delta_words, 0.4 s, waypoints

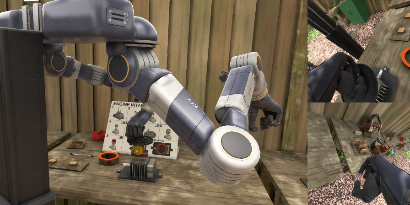R 341 223 735, 0 100 0, 86 0 51, 11, tips 17 29 107, 18 66 108, 6 44 74, -10 40 66, -21 39 59. L -73 369 1036, 0 100 -1, 69 1 73, 4, tips 21 -32 107, 19 -57 109, 7 -44 63, -10 -43 56, -22 -41 51. Base. Camera 533, 1 18 98, 100 -3 0

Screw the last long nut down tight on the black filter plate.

R right 0 tipaway 0 open 1t499500500i500500500m500500500r500500500l500500500 L right 0 tipaway 0 open 9t498504500i499488499m500501508r500503508l501502507 B500500500
